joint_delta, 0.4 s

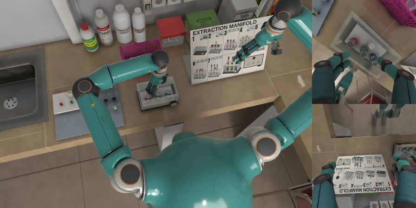R joints 133 94 -75 103 121 -115 -45, 386 -334 386, 0 1 -100, 0 100 1, 126, tips 0 -75 146, 12 74 147, -12 74 147. L joints 114 45 -81 101 -81 86 26, 459 38 144, 1 3 -100, 60 -80 -2, 60, tips 0 39 146, 12 -38 147, -12 -37 147. Torso joints 434. Base. Camera -47 169 1156, 38 -10 -92, -23 -97 1

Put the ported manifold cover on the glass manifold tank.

L510518496493521490841564t500531499i500468499m500467499 B500500500
